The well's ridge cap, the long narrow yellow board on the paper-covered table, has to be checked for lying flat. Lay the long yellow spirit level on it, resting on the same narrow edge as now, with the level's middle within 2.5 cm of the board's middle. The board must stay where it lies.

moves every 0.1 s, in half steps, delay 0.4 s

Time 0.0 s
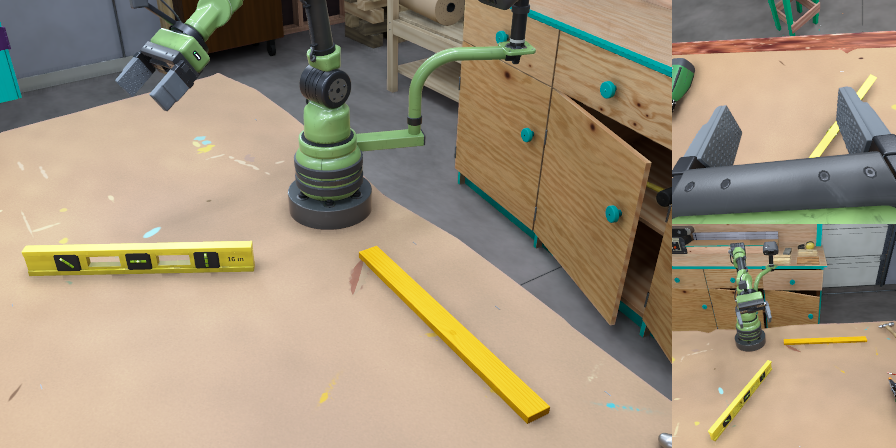C532 R423604514440552439431504572094

hold
R496512502501504499500
R490532504500510497500
R482566510503518494500
R471598516504528493500
R465626522505534489500
R462640525507540487500
R462644525510542484500
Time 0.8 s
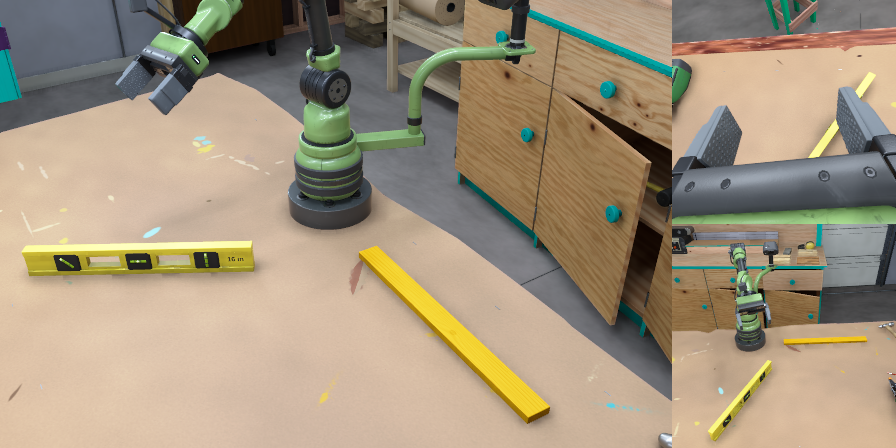C532 R421610514438554443435505576094

R462644525511544483492
R465638525514546480500
R465632525515546478488
R467626523515544476500
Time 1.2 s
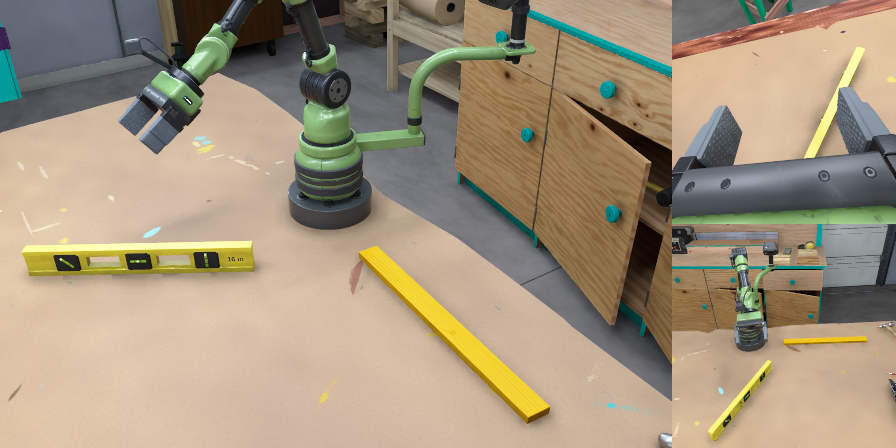C532 R416629517432559457451507587094

R468624525513542471492
R471618525511538471500
R472610523508534472492
R478594520505528474500
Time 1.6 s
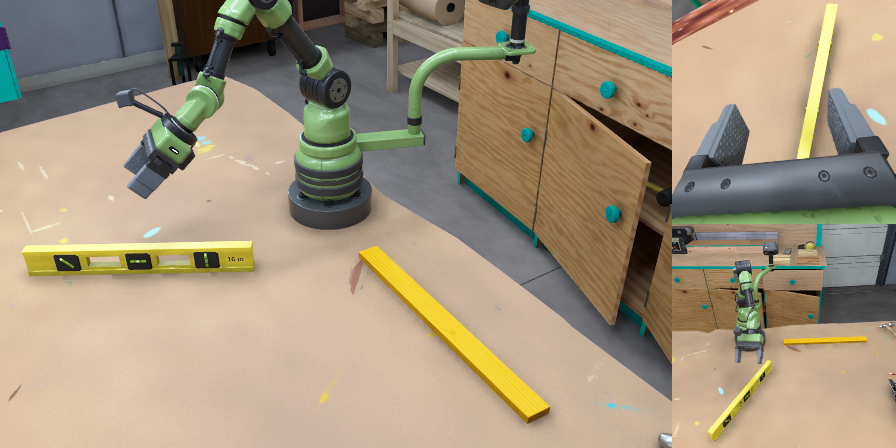C532 R409653522432571482478503597070

R483572517502522480500
R489546512501514487500
R494524506
hold
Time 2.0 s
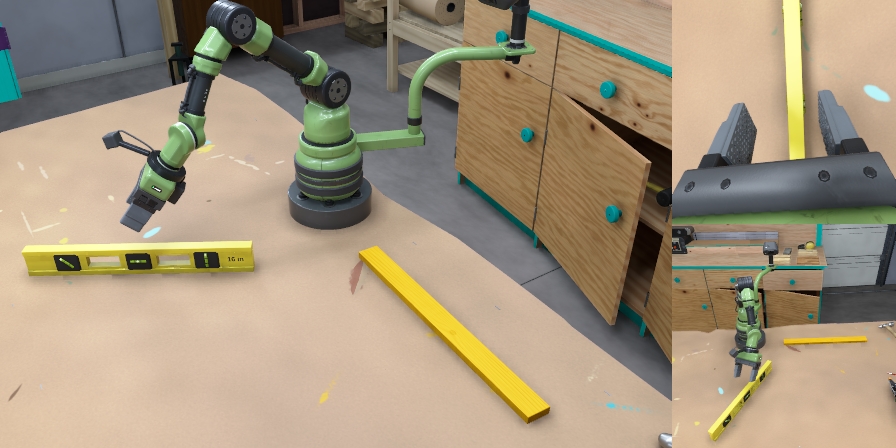C532 R405669525441581496495501600062

hold
hold
R497516500
R494534500
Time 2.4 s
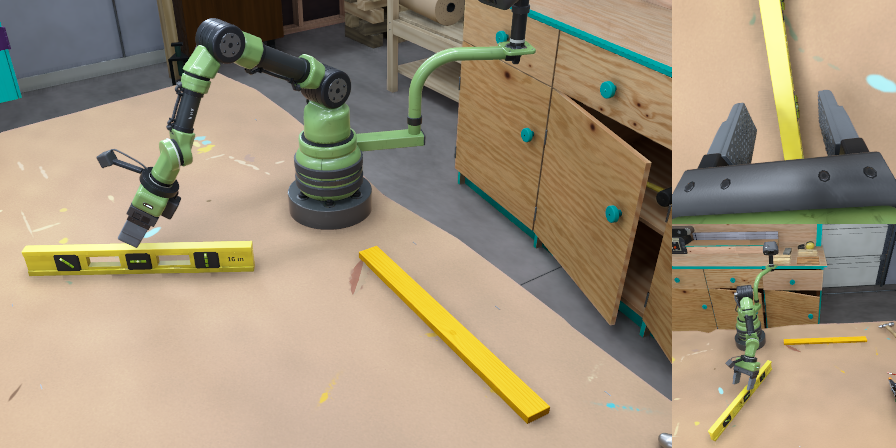C532 R404675526445584500501500600062

R490554499
R487564499
R490560499
R492548500
R496528499
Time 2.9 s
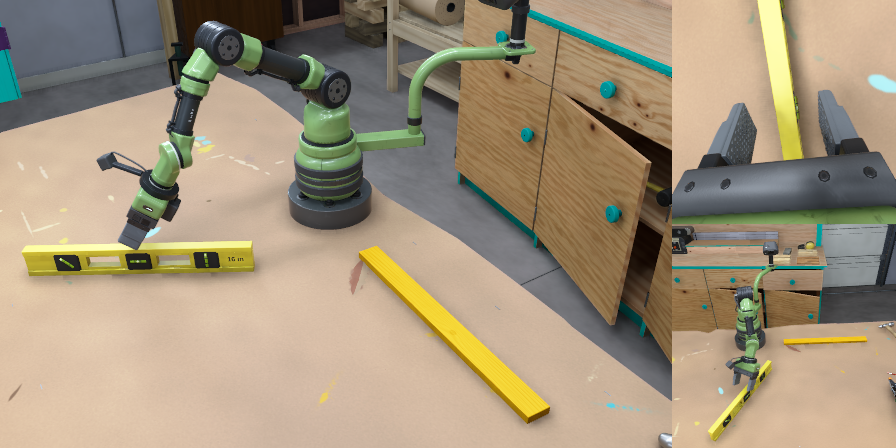C532 R403679526445584500501500600062

R497514500
hold
R500500500500500500460
R500500500500500500460
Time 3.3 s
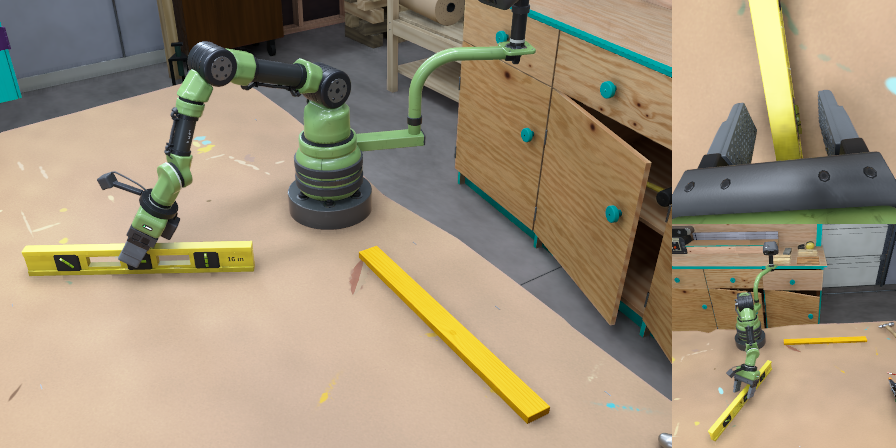C532 R402688526445584500501500600062

R500500500500500500460
R500500500500500500468
hold
hold
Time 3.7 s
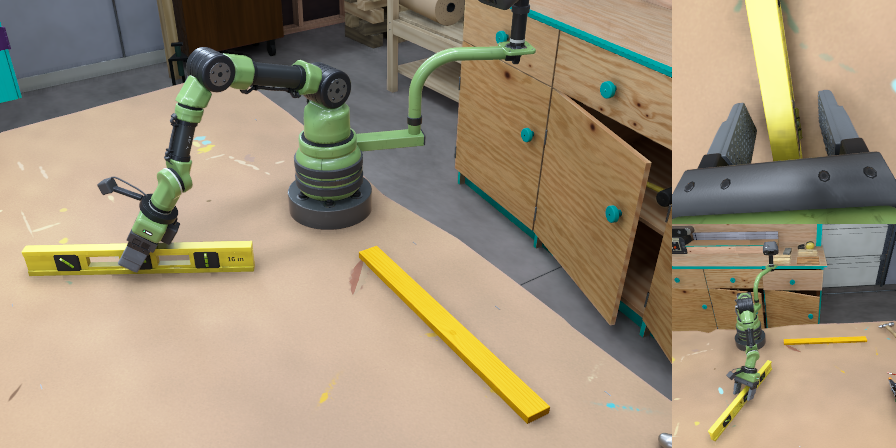C532 R401688526445584500501500600042

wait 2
R501484499
R503468497
R508446497
R515438495
R520440494
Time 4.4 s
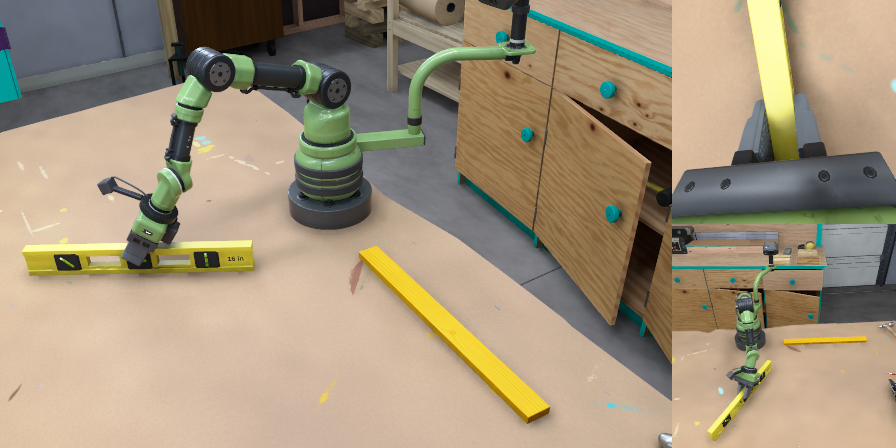C532 R401688526445584500501500600022

R520452494
hold
R507486498
hold
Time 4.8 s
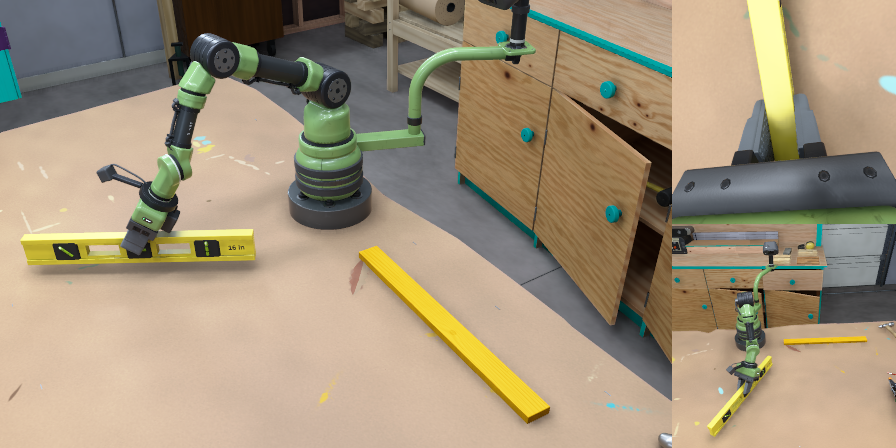C532 R404678525445584500501500600022

hold
hold
R514492486500494500500
R530482468501488499500
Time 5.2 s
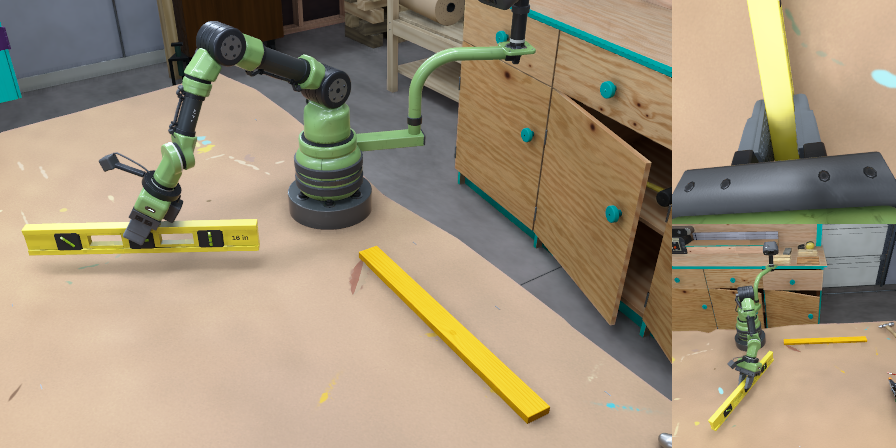C532 R405676525445584500501500600022

R555470439501476499500
R576460420501468499500
R591454407500462500500
R601450403500458500500
R608450401500456500500
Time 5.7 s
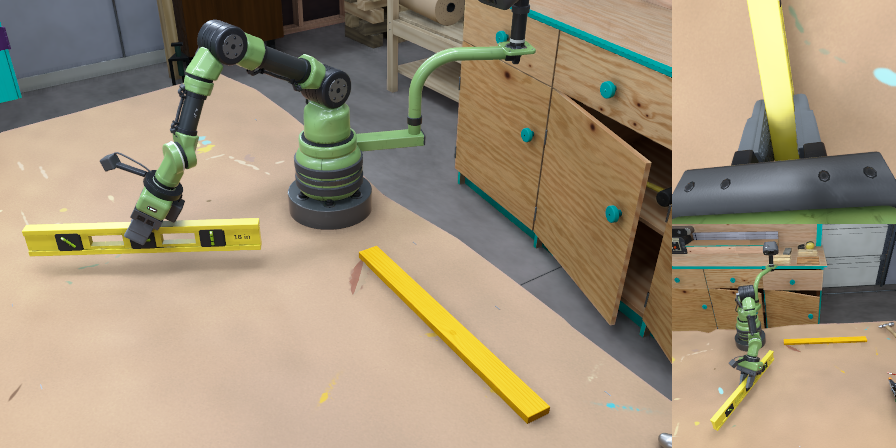C532 R408674522446584499497500600022

R612452403500454500500
R615454405500452500500
R618454408500450500500
R618458411501448499500
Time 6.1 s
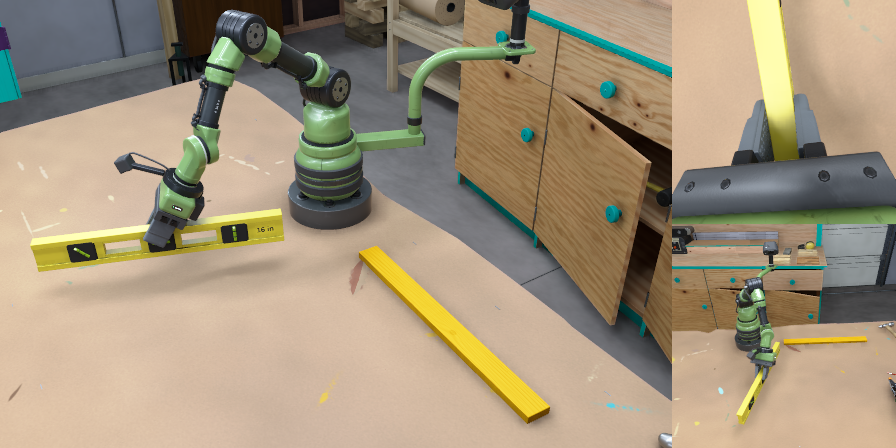C532 R422667508447584488477499597022

R620460415501448499500
R618464422500446497500
R619468428500446497500
R616474436500446497500
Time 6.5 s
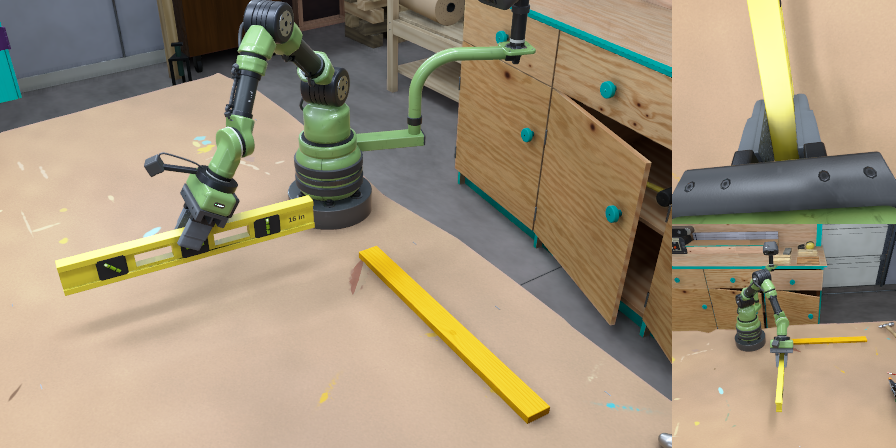C532 R440660493452584475452499588022

R616480442500448497500
R615486449500448497500
R614492456500448497500
R614500465500448497500
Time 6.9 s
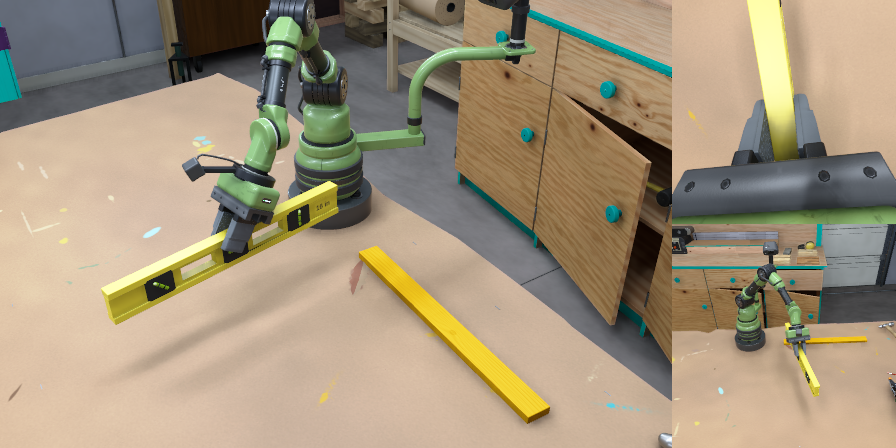C532 R462654479464585461426499567022

R614506470499448499500
R616516480499448499500
R617524487499448499500
R619532497499448499500
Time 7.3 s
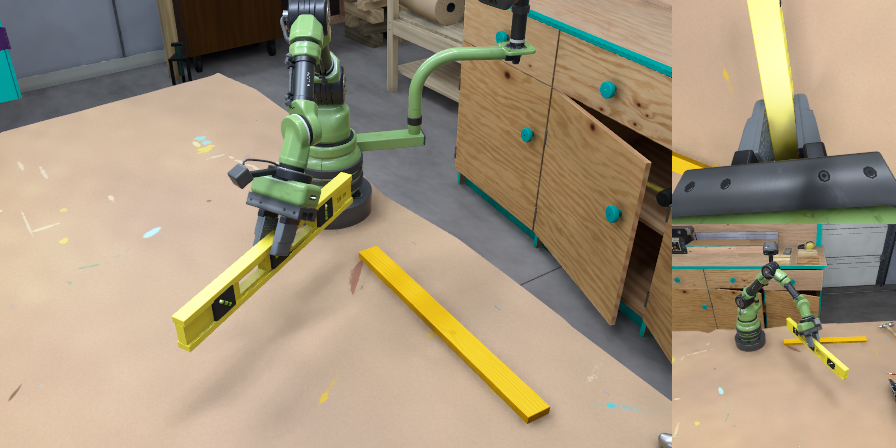C532 R478652472475585454411499546022

R619538503499448499500
R619544511499448499500
R621550518499448499500
R621556524497448500500
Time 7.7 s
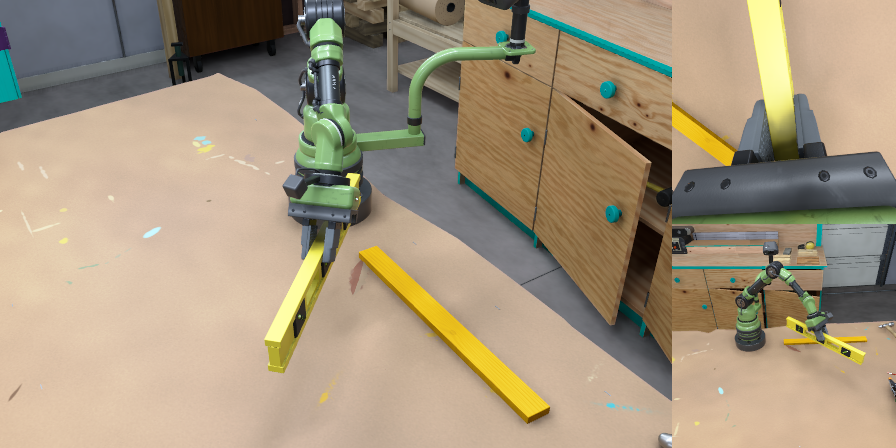C532 R499655469492585448401500515022

R619560528497448500500
R617564534499448499500
R611568537499452499500
R596570536499458499500
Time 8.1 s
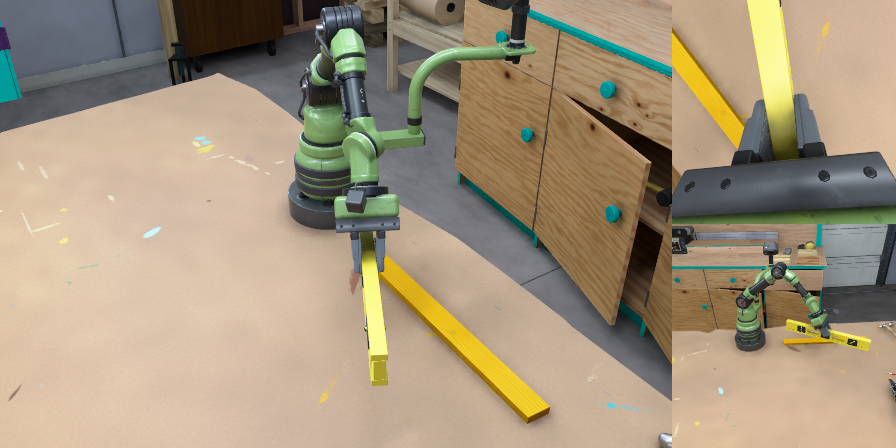C532 R516662471506585447401500490022

R577568532499466499500
R551562524499478499500
R529552516499488501500
R512540508
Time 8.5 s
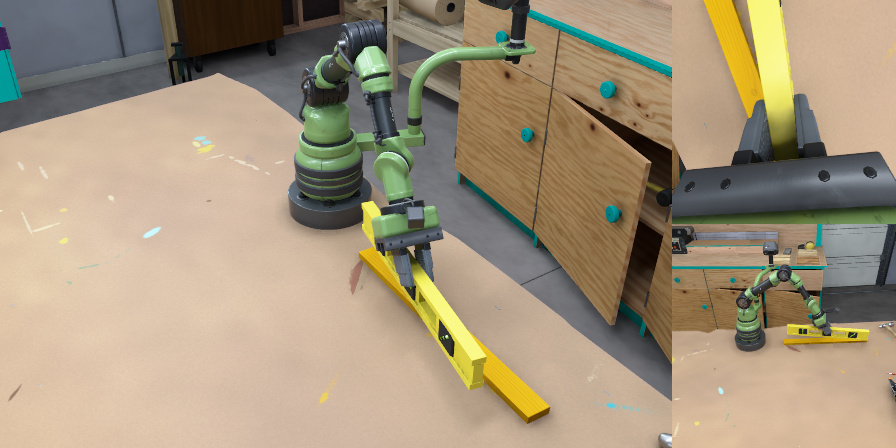C532 R534672475520584450407500462022

R503528503500498500500
R500518500
R500508500
R500502500500500500500
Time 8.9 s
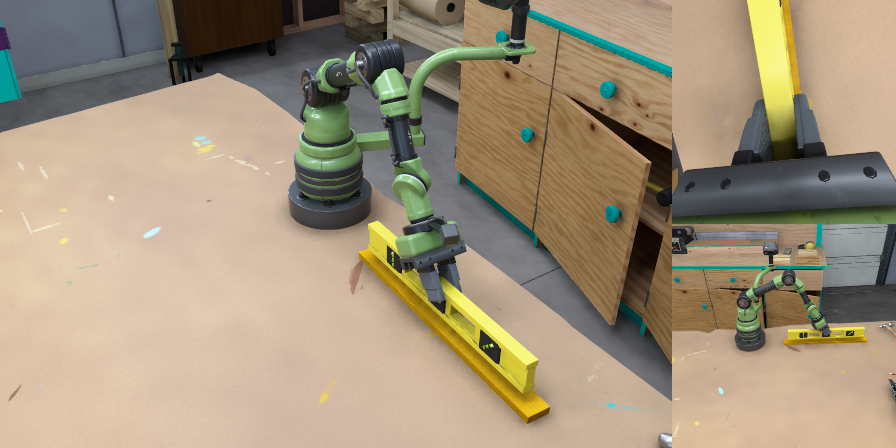C532 R543682479527584452413500451022

hold
hold
hold
R500502500500500500528
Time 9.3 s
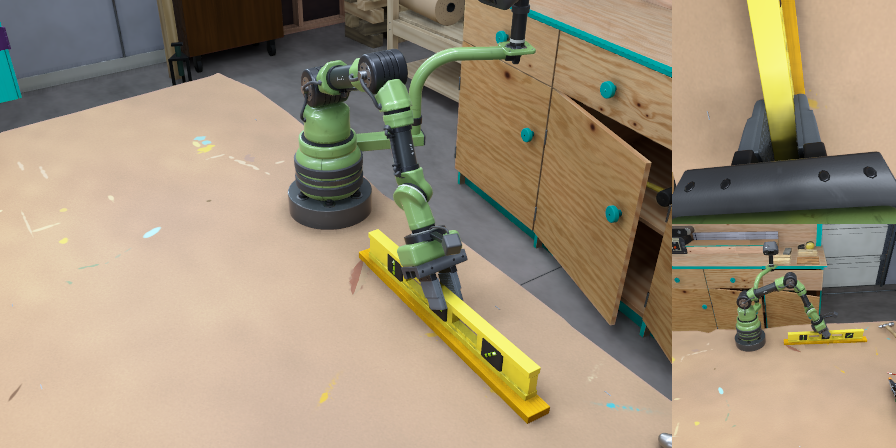C532 R543685479527584453413500450022

hold
hold
hold
R499494501500500500520
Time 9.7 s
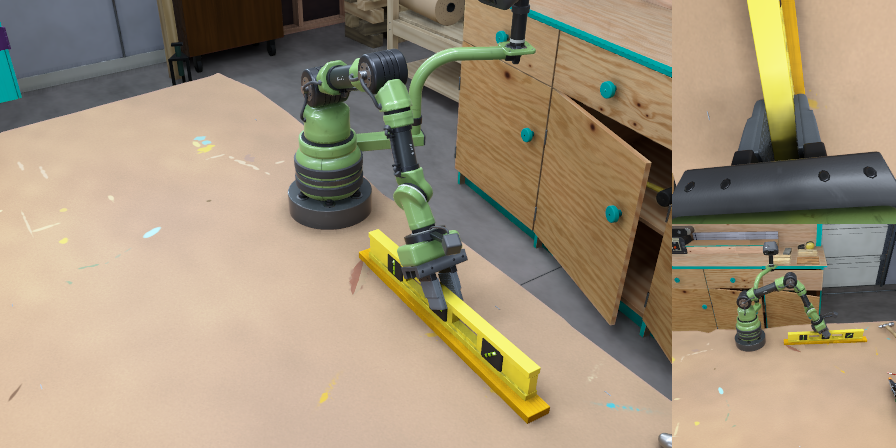C532 R543685479527584452413500450022

R497478506
R495460509500500500524
R493440513
R491426519
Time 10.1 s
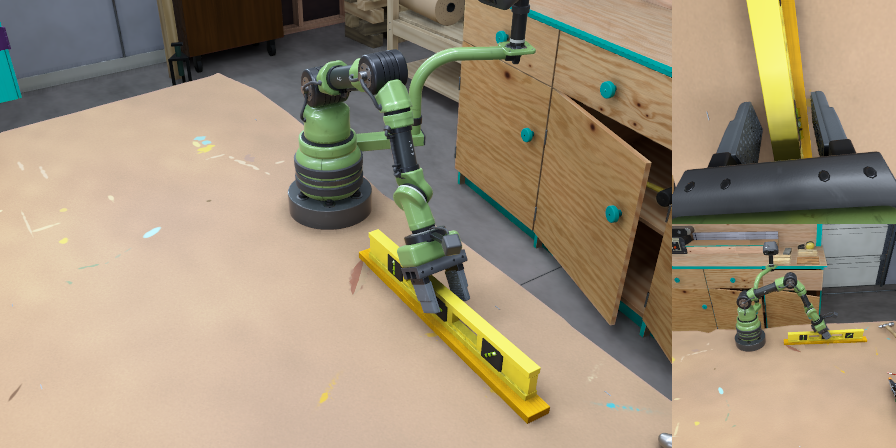C532 R543685479527584452413500450070

R484418529
R481418537
R478424540
R481436537
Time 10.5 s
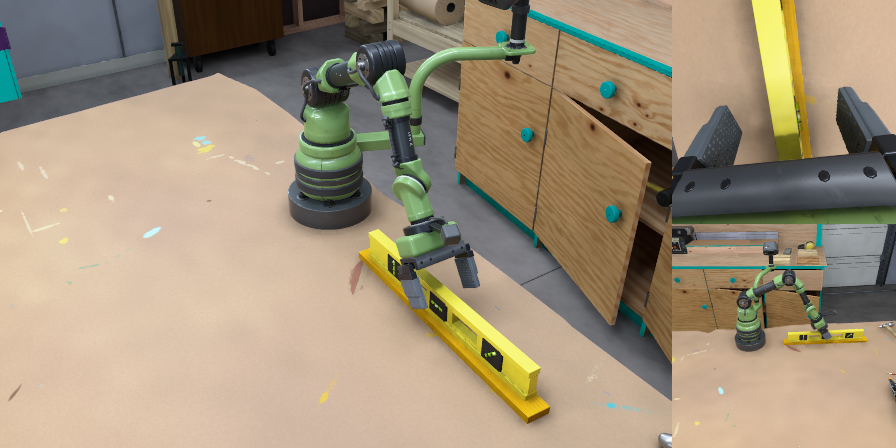C532 R542676481527584452413500450094

R485454530
R491470521
hold
hold
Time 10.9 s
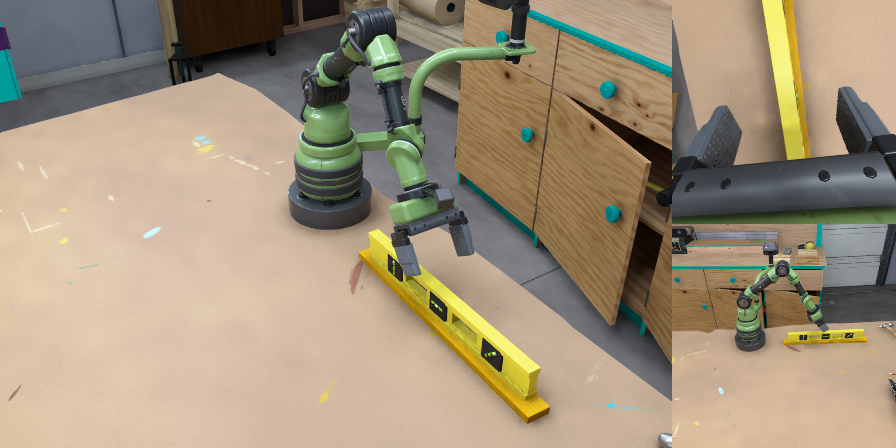C532 R539664487527583452413500451094

hold
hold
hold
hold
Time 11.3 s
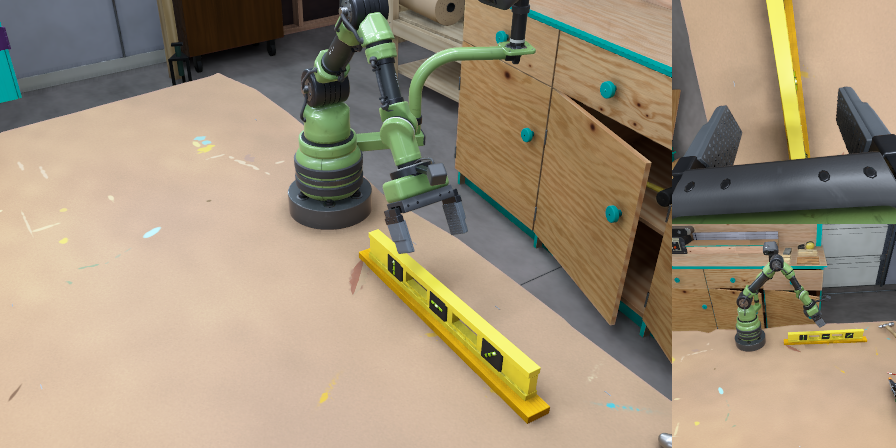C532 R537660489527584452413500451094

hold
hold
hold
hold
